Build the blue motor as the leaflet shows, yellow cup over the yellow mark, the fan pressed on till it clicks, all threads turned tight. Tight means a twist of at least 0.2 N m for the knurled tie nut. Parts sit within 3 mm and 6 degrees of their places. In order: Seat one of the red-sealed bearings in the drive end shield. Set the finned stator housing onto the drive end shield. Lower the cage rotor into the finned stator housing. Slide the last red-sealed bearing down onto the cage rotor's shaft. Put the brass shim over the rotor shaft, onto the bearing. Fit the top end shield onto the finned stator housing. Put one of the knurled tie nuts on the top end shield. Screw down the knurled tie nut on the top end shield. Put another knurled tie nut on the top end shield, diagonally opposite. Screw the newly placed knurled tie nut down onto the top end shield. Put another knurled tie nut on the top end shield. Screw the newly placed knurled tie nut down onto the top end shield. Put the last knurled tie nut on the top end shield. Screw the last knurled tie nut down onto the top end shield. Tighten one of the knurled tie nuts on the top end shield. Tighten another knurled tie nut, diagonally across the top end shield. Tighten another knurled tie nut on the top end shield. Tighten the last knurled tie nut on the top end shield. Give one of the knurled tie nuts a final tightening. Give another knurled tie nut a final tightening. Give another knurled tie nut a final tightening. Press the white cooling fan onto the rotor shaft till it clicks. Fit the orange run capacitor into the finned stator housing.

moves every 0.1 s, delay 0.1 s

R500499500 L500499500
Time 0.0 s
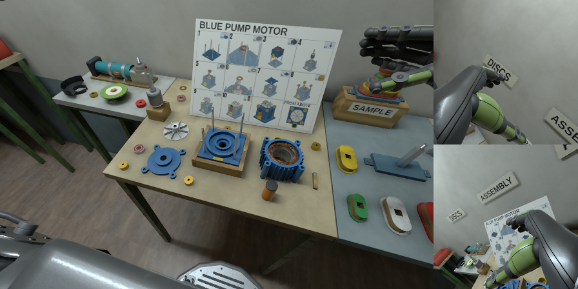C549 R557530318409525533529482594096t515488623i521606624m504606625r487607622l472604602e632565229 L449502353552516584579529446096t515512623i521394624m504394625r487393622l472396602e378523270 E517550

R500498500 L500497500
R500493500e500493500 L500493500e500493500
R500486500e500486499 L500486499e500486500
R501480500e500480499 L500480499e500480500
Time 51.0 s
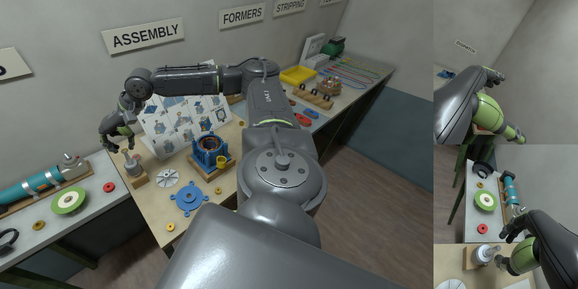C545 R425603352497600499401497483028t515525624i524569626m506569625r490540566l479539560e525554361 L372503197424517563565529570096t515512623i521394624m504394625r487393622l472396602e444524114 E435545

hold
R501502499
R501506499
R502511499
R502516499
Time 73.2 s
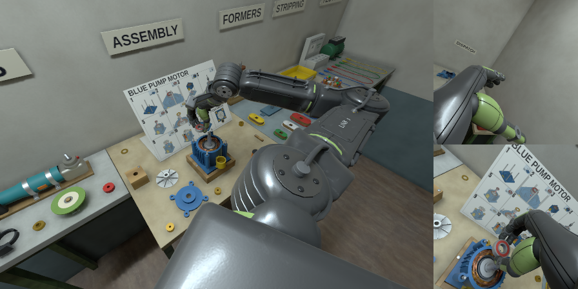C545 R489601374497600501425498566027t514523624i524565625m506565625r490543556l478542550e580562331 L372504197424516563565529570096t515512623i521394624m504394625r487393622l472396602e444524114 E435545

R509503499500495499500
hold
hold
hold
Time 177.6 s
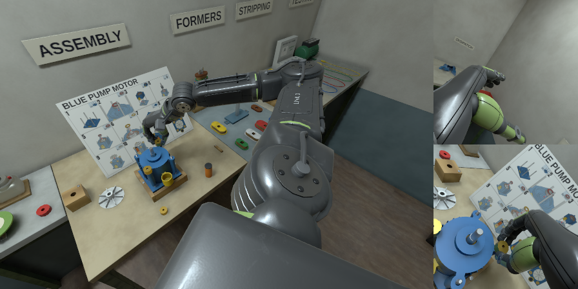C545 R447613368492600503410491542016t516531624i525561626m507562625r490543556l478542551e548553356 L372504197424517563565529570096t515512623i521394624m504394625r487393622l472396602e444524114 E435545

R501501499501536500500
R501501499501541499500e468491510
R500501499500548499500
R500501499500553500500e441486511 Le500500500
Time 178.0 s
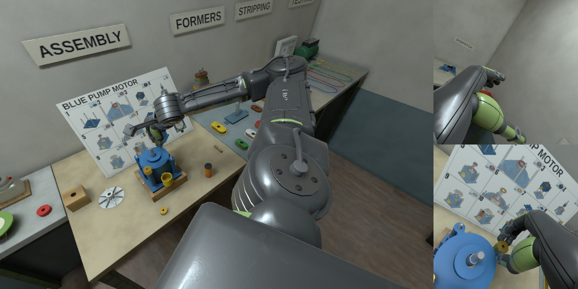C545 R447614368495600505443492582016t516531624i525561626m507562625r490543556l478542551e541552358 L372504197424516563565529570096t515512623i521394624m504394625r487393622l472396602e444524114 E435545

R500501499501555500500
R500500499501555499500
R500501499500555499500e440497497
R500501499500541499500
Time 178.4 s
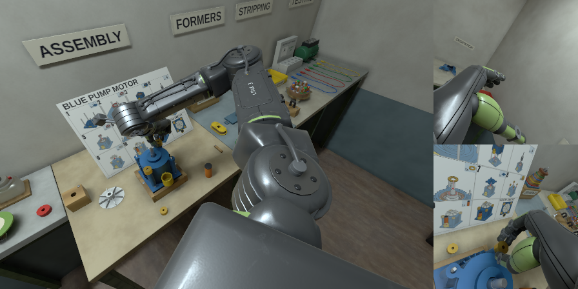C545 R447614368500600507520493598016t516530624i525561626m507562625r490543556l478542551e516548361 L372504197424517563565529570096t515512623i521394624m504394625r487393622l472396602e444524114 E435545

R501500499500519499500
hold
hold
R501500499499499500500t501519494i497490496m499491496
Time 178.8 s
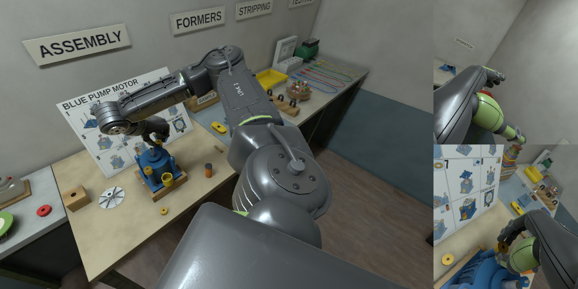C545 R447614368502600506546493589016t516530624i525561626m507562625r490543556l478542551e505547360 L373504197424517563565529570096t515512623i521394624m504394625r487393622l472396602e445524114 E435545

R501500500496497502500t500509497i499495498m499495498
R502499501492491503500t500499500i501500500m500501500
R502499500493472502500t500498500i501502500m501502500
R502500500497453501500t500496500i500504500m501505500
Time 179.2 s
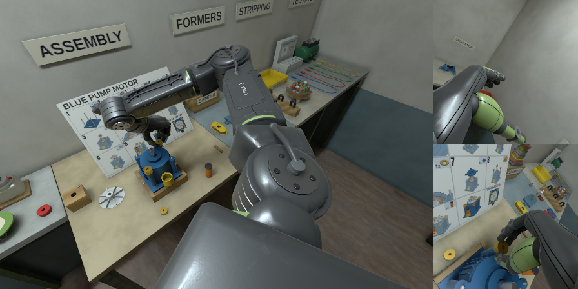C545 R447614368500600499536501593019t516528624i525562626m507563625r490543556l478542551e509547360 L372504197425517563565529570096t515512623i521394624m504394625r487393622l472396602e445524114 E435545

R501499499500445501500
R501498499500443501500m500502500
R501498499501445501500t500501500i500502500
R500498500501448502500t500501500i500503500r500500501l500500501
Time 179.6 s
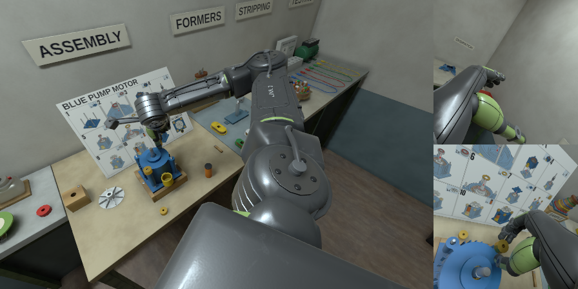C545 R447614368500600499457501590026t516525624i525566626m507567625r490543556l478542551e530550361 L372504197425516564565529570096t515512623i521394624m504394625r487393622l472396602e444524114 E435545

R500499500501454502500
R501498500502460503500i500501500
R501499500502463504500
R501499501501466503500
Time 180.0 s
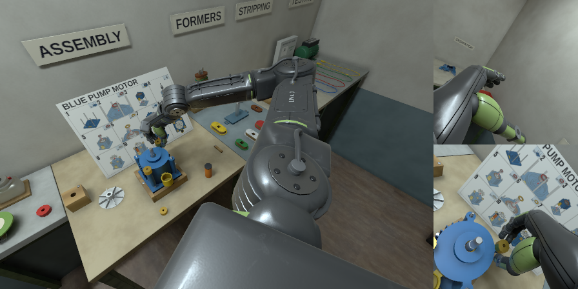C545 R447613368497600501411496545026t516526624i525568625m507567625r490543557l478542552e545553357 L372504197425517563565529570096t515512623i521394624m504394625r487393622l472396602e444524114 E435545

R501499501500468503500
R500499500500468503500
R500499500501468503500
R500499500501467502500
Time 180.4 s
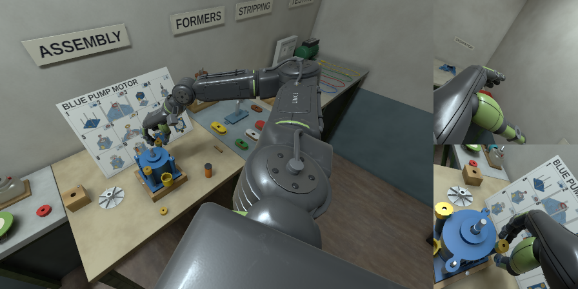C545 R447613369492600500400492499026t516526624i525568625m507567625r490543557l478542552e548553356 L372504197424516563565529570096t515512623i521394624m504394625r487393622l472396602e444524114 E435545

R500499500500465500500t499500500i499500500m499500500r500499502l501498503
R500499499500464500500
R499499499500458500500l501499503e463495509 Le500500501
R499499499500450500500r500500502
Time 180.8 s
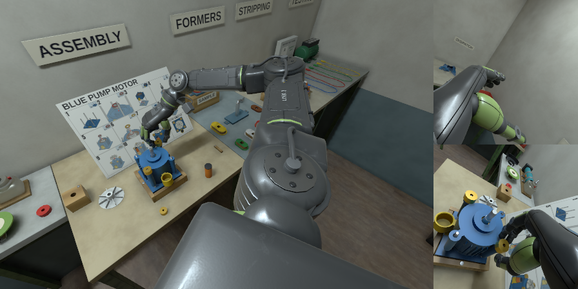C545 R447614369492600496419492441026t515526624i524568625m506567625r490542559l479540554e535552360 L372504197424516563565529570096t515512623i521394624m504394625r487393622l472396602e444524114 E435545

R499498500500444500500l500500501
R499499499500443500500r500500502l500500501e433499502
R499499499500443500500r500499501
R499499499500443500500r500500502l500500501
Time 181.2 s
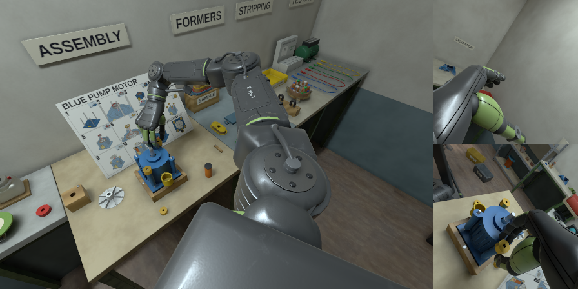C545 R446613369496600493490492401026t515526624i524568625m506567625r490541561l478540556e509551360 L372504197424517563565529570096t515512623i521394624m504394625r487393622l472396602e445524114 E435545

R500500498500442499500i500499500r500499503l500500502e442499487 Le500500500
R501499498501442499500r500499503l501499503
R501498499501442499500m500501500r500499503e466494487
R501499499501442499500l500500502
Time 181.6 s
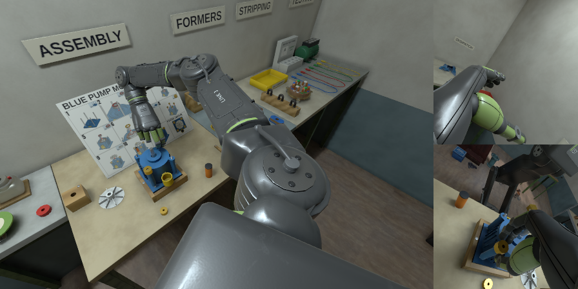C545 R447614368501600492560493421026t515526624i524567625m506567625r490540564l479539558e492551356 L373504197424517563565529570096t515512623i521394624m504394625r487393622l472396602e445524114 E435545

R501499499501457499500r500500502l500500501e488490494
R501499500501481500500
hold
hold
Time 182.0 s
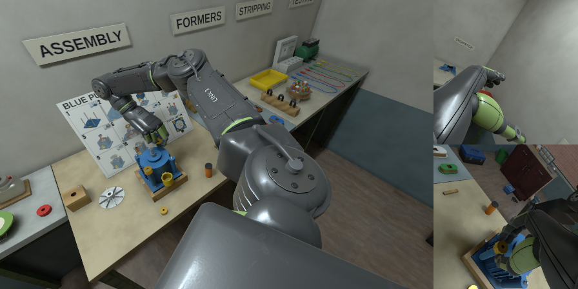C545 R447614368505600495591494459026t515526624i524567625m506568625r491540566l479539559e486547354 L373504197424516563565529570096t515512623i521394624m504394625r487393622l472396602e445524114 E435545

R501500500500500500500
hold
Rt500504500i500495500m500496500
R501499500500503500500
